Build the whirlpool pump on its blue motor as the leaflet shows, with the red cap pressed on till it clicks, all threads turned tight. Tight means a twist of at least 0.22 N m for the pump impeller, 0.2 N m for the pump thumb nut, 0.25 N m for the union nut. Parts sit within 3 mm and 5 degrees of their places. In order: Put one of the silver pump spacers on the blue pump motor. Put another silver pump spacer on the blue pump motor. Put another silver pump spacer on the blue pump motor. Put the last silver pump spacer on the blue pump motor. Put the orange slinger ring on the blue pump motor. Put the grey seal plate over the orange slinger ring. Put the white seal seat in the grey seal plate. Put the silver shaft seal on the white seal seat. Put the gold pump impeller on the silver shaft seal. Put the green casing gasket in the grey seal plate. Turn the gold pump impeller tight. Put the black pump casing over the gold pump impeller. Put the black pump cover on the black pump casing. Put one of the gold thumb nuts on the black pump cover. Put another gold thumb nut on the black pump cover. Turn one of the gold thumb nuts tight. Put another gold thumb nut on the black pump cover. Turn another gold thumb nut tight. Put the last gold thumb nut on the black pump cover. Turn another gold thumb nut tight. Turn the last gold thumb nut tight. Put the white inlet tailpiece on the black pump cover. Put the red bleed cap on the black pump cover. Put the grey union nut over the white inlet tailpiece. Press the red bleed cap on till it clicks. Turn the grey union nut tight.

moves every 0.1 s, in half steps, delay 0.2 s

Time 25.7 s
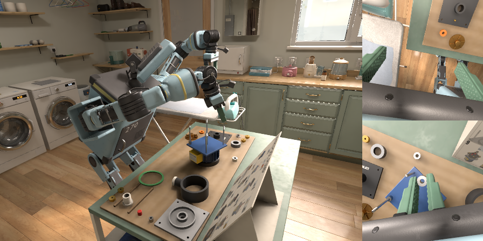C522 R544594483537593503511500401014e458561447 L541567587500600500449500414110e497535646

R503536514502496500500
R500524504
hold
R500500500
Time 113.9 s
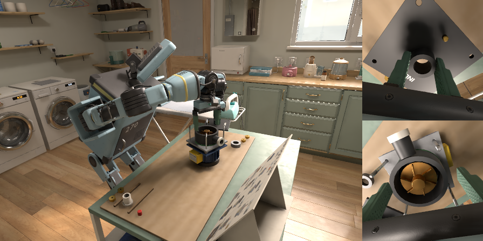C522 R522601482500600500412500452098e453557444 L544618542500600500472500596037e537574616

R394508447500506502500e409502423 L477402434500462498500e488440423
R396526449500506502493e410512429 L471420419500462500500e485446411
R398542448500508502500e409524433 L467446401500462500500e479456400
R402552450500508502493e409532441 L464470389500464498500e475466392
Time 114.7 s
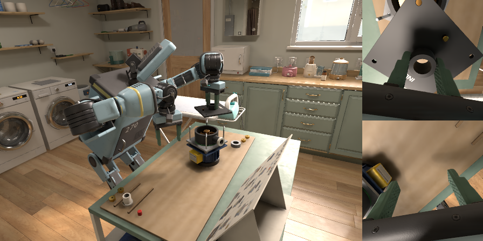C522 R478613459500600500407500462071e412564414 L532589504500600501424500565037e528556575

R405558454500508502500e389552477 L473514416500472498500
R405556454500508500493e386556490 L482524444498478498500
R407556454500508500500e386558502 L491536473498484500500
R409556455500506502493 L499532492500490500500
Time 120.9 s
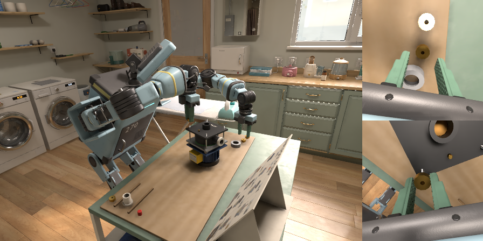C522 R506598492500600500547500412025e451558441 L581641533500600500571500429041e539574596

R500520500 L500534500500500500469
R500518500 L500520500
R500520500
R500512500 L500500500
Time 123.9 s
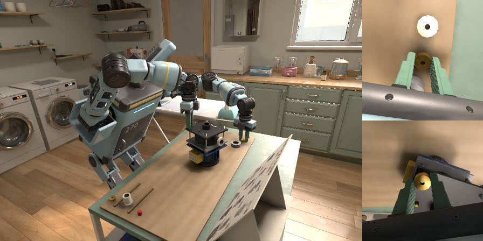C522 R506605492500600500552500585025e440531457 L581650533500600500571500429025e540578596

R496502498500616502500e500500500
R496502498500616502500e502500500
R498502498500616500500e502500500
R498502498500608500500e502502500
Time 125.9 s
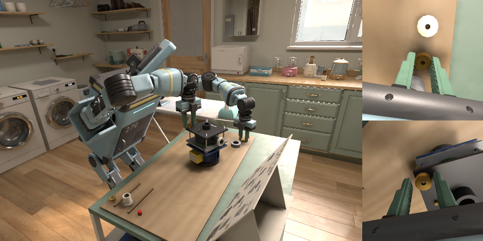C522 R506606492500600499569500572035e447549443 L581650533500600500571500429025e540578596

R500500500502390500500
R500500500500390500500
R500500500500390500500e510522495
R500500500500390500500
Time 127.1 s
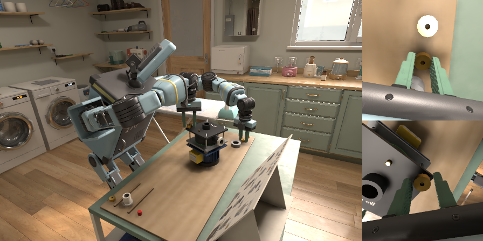C522 R506605492500600500402500480035e453565439 L581649533500600500571500429025e540578596

R500500500500390500500e506516499
R500500500500390500500
R500500500500398500476e504512500
R500502500500436500500
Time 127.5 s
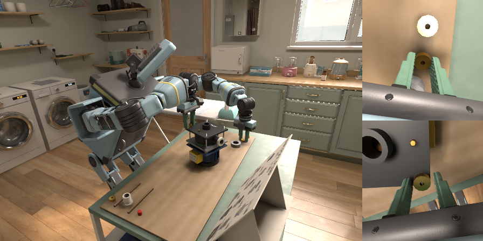C522 R506606492500600500449500414035e454570438 L581649533500600500571500429025e540578596

R500500500500488500500e494482501
R500500498500548500500e488466501
R500500498500594500500
R500500498498616500500e490476501
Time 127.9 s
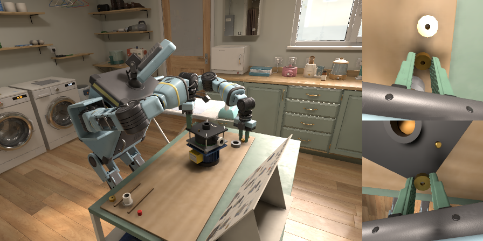C522 R506606492500600500478500402023e453567438 L581650533500600500571500429025e540578596

R500500498498620500500
R500500498500620500500e490474503
R500500498500618500500
R498500496498612500500e490474505
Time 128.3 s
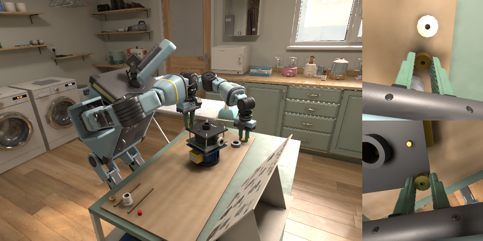C522 R506606493500600500412500452023e452562439 L581650533500600500571500429025e540578596

R498500496498608500500
R498500496498608500500
R498500496498614500500
R498500496498618500500
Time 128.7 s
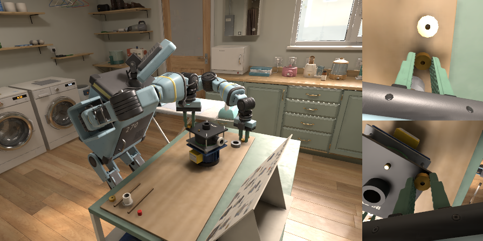C522 R506606493500600500406500534023e450557440 L581650533500600500571500429025e540578596

R498500496498618500500e491474509
R498500496498618500500
R496500498498618500500e487466513
R496500498498618500500
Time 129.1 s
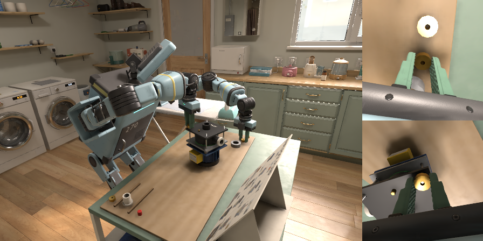C522 R506606493500600500466500594023e448553441 L581650533500600500571500429025e540578596

R496500498500618502500e488466517
R496502498500620502500
R496502498498618500500e488466521
R496502498498618500500
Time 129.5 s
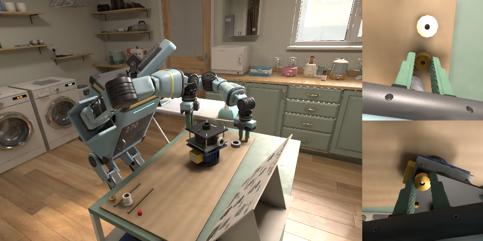C522 R506606492500600500553500585023e446545445 L581650533500600500571500429025e540578596

R496502498498618502500e489466525
R498502498500618502500
R498502498498618500500e487464532
R498502498498620500500
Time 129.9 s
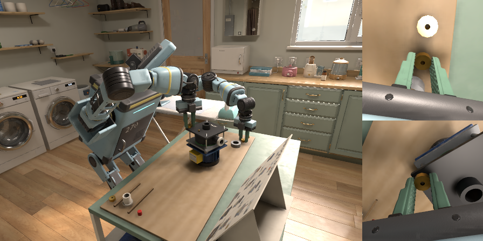C522 R506606492500600500599500512023e443538450 L581650533500600500571500429025e540578596

R498502498498618500500e488464539
R498502498498582500500
R498502498498534500500
hold
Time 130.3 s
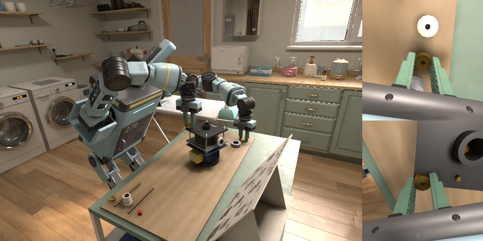C522 R506606492500600500574500432023e440531457 L581650533500600500571500429025e540578596

hold
R498502500500448502511e517544454
R498502500500400502500e529574431
R502500496500384500500
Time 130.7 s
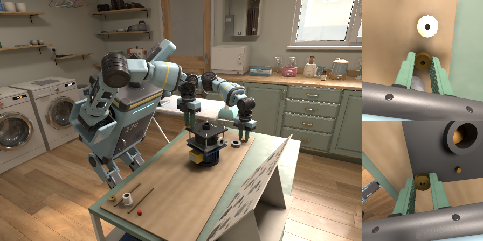C522 R506606493500600500572500431024e442535453 L581650533500600500571500429025e540578596

R502500498500382500500
R500500502500382500500e512534479
R500500502500382500500
R500500500500382500500e510528485
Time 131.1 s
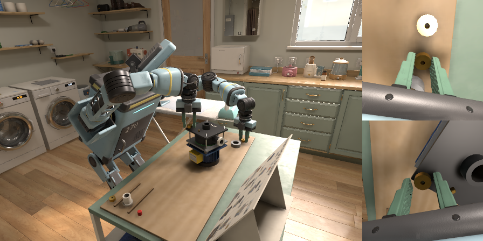C522 R506606492500600500599500512034e446546445 L581650533500600500571500429025e540578596

R500500500500382500500
R500500500500382502500e509526489
R500502500500384502500
R500500500500382500500
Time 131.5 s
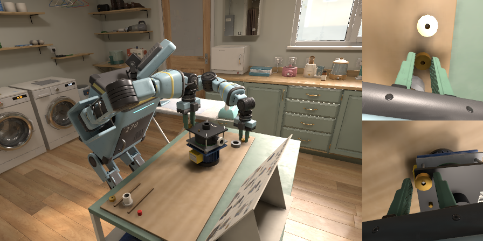C522 R506606492500600500552500585034e448552441 L581650533500600500571500429025e540578596

R500500500500382500500e509528491
R500500500500384502500
R500500502500382502500e508522495
R500500502500382500500
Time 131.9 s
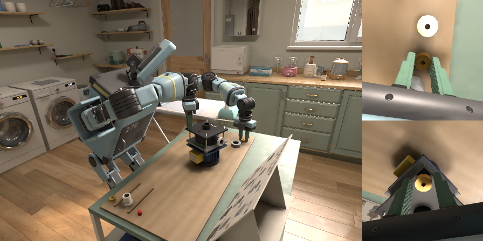C522 R506606492500600500466501594034e451559440 L581650533500600500571500429025e540578596

R500500500500382500500e508522495
R500500500500382500500
R500500500500382500500e508522497
R500502500500382500500
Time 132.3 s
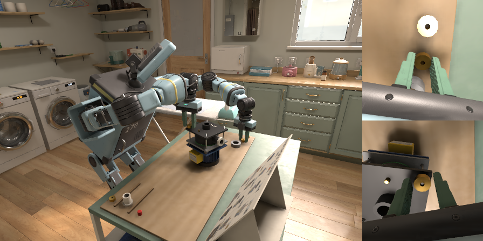C522 R506606492500600499405500532034e452564439 L581649533500600500571500429025e540578596

R500500500500382502500e506516499
R500500500500382502500
R500498500500382500500
R500500500500384500500e504518498
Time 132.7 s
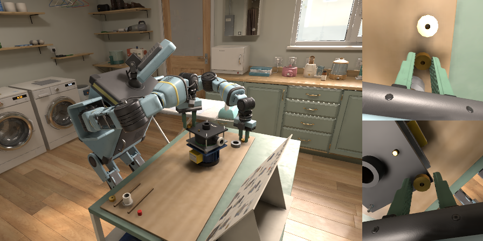C522 R506606492500600500416499446034e454569438 L581650533500600500571500429025e540578596

R500500500500382500500
R500500500500382500500
R500502500500390500477e504514500
R500500500500432500500
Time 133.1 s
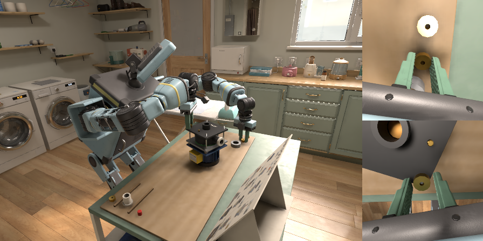C522 R506606492500600499490499400034e456573438 L581650533500600500571500429025e540578596

R500500500500486500500e496486500
R500500500500548500500
R500500500500596500500e494480501
R500500498500614500500
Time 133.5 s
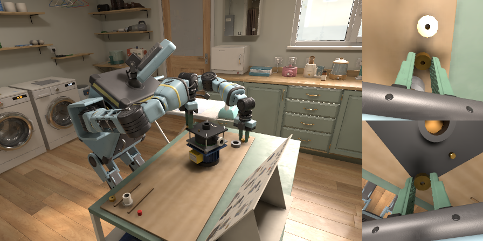C522 R506606492500600500524500403025e455572438 L581650533500600500571500429025e540578596

R500500498500618500500e492480499
R500500498500618500500
R500500498500618500500e492478501
R500500498500618500500
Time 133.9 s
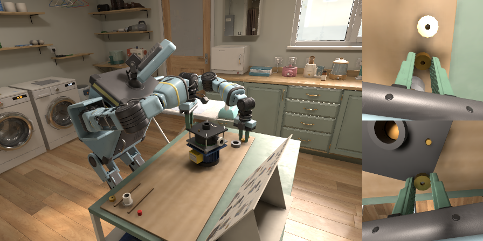C522 R506606493500600500442500419025e454568438 L581650533500600500571500429025e540578596

R500502498500618500500
R500502496498618500500e490478501
R498502496498618500500
R498502496498618500500e488472503
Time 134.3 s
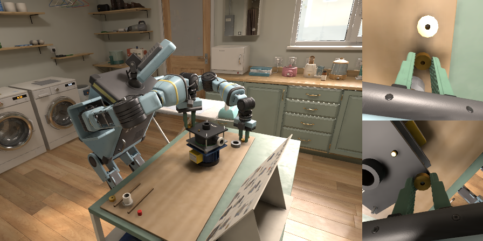C522 R506606493500600500400500495025e452563439 L581650533500600500571500429025e540578596

R498502496500618500500
R498502496500618500500e490476505
R498502496498618500500
R498502498498616502500e491470511
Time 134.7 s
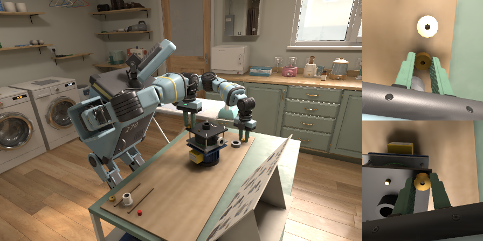C522 R506606493500600500434500575025e450558440 L581650533500600500571500429025e540578596

R498502498500616500500
R500502498498618500500e487468511
R500502498498618500500
R500502498498618500500e490470515
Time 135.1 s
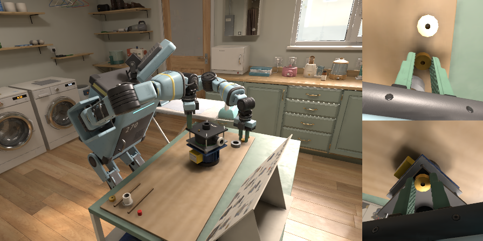C522 R506606492500600500517500599023e448551442 L581650533500600500571500429025e540578596

R500502498498618500500
R500502496498618500500e488466519
R500502496498618500500
R498502496498618500500e487464526
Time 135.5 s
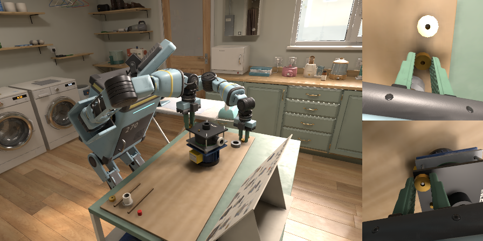C522 R506606493500600500588500548023e445544445 L581650533500600500571500429025e540578596

R498502496498616500500
R498502496498616500500e487464532
R498502496498610500500
R498502496498568502500
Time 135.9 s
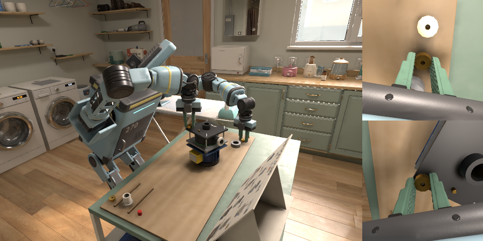C522 R506606493500600500593500462023e443537451 L581650533500600500571500429025e540578596

R498502496498524502500
hold
hold
R496502496498448502511
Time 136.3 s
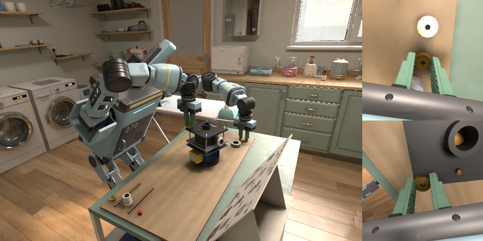C522 R506606493500600500569500427023e442535453 L581650533500600500571500429025e540578596

R496502496498398502500
R500502498500382500500
R500500500500382500500e513534472
R500500502500382500500
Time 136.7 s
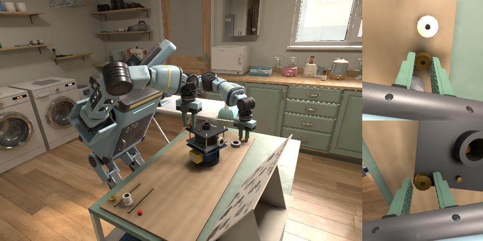C522 R506606492500600500595500468034e444541448 L581650533500600500571500429025e540578596

R500500502500382502500e512532481
R500502500500382502500
R500500500500382500500e510530485
R500500500500382500500
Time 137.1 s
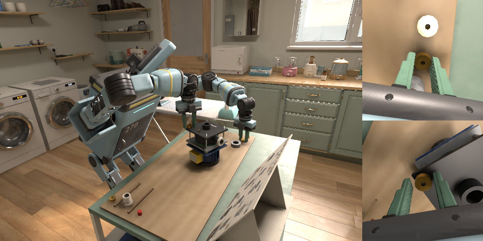C522 R506606492500600499584500555034e447548443 L581650533500600500571500429025e540578596

R500500500500382502500e511530489
R500500500500384502500
R500500500500384500500e509526491
R500500500500382500500
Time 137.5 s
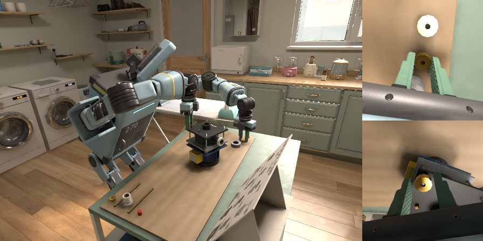C522 R506606492500600500509501600034e449555441 L581650533500600500571500429025e540578596

R500500500500382502500e510524495
R500500500500382502500
R500500502500382500500e508522495
R500500500502382500500
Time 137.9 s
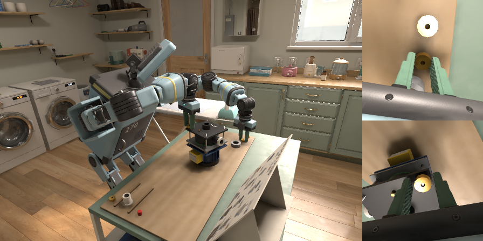C522 R506606492500600500428500569034e451561439 L581650533500600500571500429025e540578596

R500500500500382500500e508522497
R500502500500382500500
R500500502500382500500e508520499
R500500500500382500500
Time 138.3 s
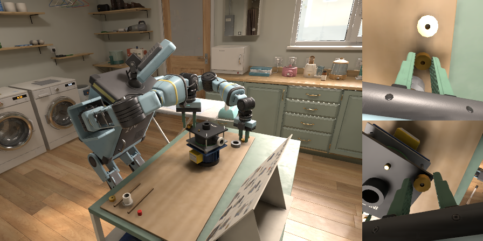C522 R506606492500600500401500486034e453566438 L581650533500600500571500429025e540578596

R500500500500382500500e506516499
R500500500500382500500
R500500500500384500500
R500502500500384500500e508516503
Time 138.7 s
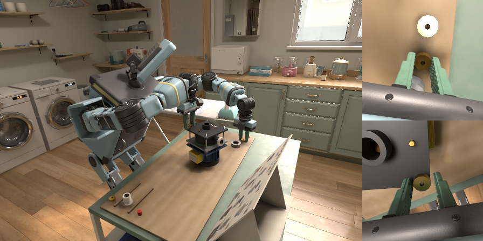C522 R506606492500600500449500414034e455570438 L581650533500600500571500429025e540578596

R500500500500390500477
R500498500500432500500e500500500
R500500500500486500500e496480502
R500500500500548500500e490472499
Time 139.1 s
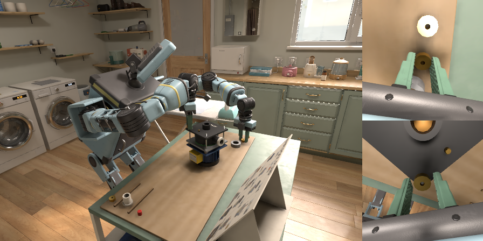C522 R506606492500600500528500404026e455573438 L581650533500600500571500429025e540578596

R500500500500594500500e490470501
R500500498500614500500
R500500498500616500500
R500500498500616500500e492476503
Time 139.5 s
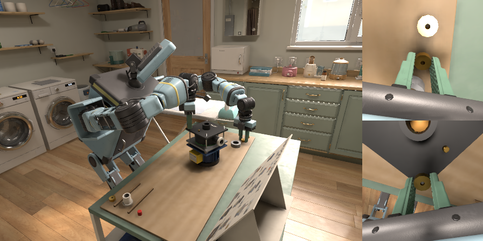C522 R506606492500600500484500401025e453567438 L581650533500600500571500429025e540578596

R500500498500616500500
R500500498498618500500
R500500498498618500500e490476503
R500500496498616500500
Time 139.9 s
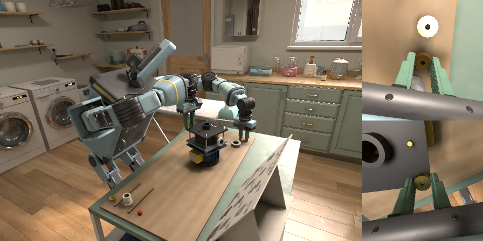C522 R506606493500600500413500450025e452563439 L581650533500600500571500429025e540578596

R498500496498614500500
R498502496500610500500
R498502496500606500500
R498502496498606500500e491474507
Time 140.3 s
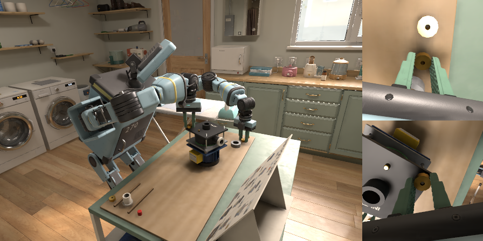C522 R506606493500600500406500535025e450559440 L581650533500600500571500429025e540578596

R498502496498612502500
R498502498498616502500e489470511
R496502498498616500500
R496502498500616500500e489472511
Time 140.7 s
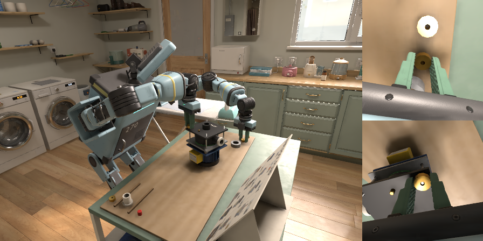C522 R506606493500600500463500593025e449553441 L581650533500600500571500429025e540578596

R498502498500616500500
R498502498498616500500e490468517
R500502498498618500500
R500502498498616500500e488464523
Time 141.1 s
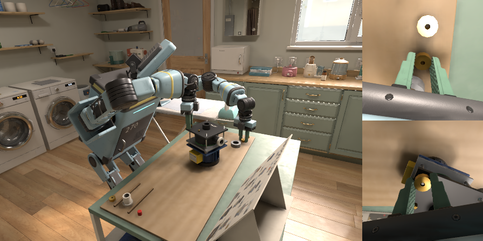C522 R506606493500600500548500587024e446547444 L581650533500600500571500429025e540578596

R498502496498616500500
R498502496498618500500e487464528
R498502496498616502500
R498502496498616502500e489466533
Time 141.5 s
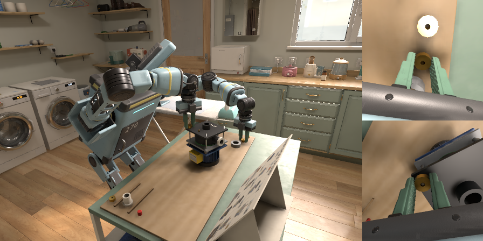C522 R506606493500600500599500517023e443539449 L581650533500600500571500429025e540578596

R498502496498616500500
R498502496498582500500
R498502496498534500500
hold
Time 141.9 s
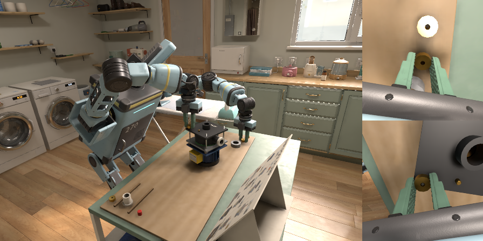C522 R506606493500600500578500437023e441533455 L581650533500600500571500429025e540578596

hold
R496502498498450502511e516540460
R496502498498404502500e529578431
R498502498500388500500e526578441
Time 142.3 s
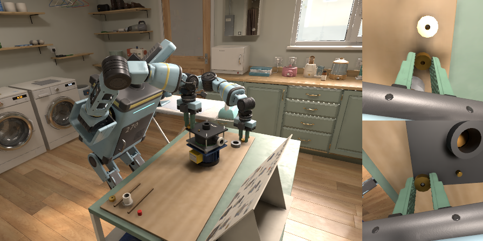C522 R506606493500600500576500435023e443536452 L581650533500600500571500429025e540578596

R500500498502386500500e522564461
R500500502500388502500
R500500500500390500500
R500500500500388500500
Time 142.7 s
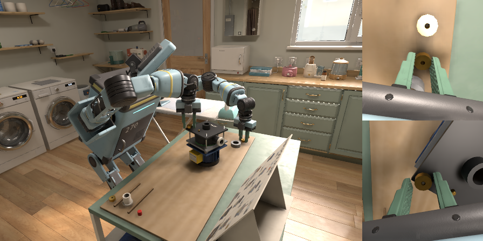C522 R506607492500600500599500514034e448550442 L581650533500600500571500429025e540578596

R500500500500388500500e509526491
R500500500500388500500
R500500500500388502500e510522495
R500502500500392502500e508514499
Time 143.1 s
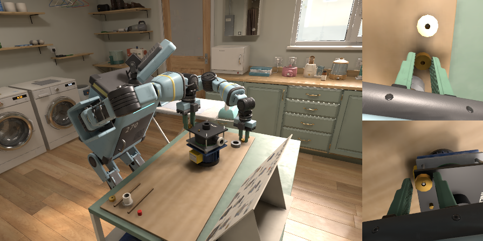C522 R506607492500600500555500584034e450557440 L581650533500600500571500429025e540578596

R500500502500396500500e504508500
R500500500500394500500
R500500500500392500500e508522495
R500500500500390500500
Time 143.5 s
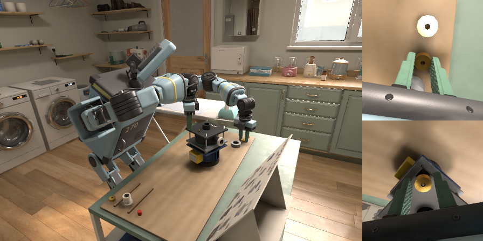C522 R506607492500600500476500597034e451561439 L581650533500600500571500429025e540578596

R500500500500388500500e508520497
R500502500500388502500
R500500500500388500500e508520499
R500500500500388500500
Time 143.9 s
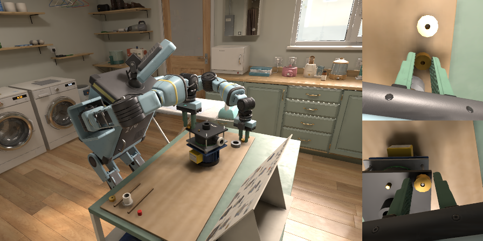C522 R506607492500600500411500546034e453566438 L581650533500600500571500429025e540578596

R500500500500392500477e504516498
R500500500500428500500
R500500500500476500500
R498500500500536500500e490470503
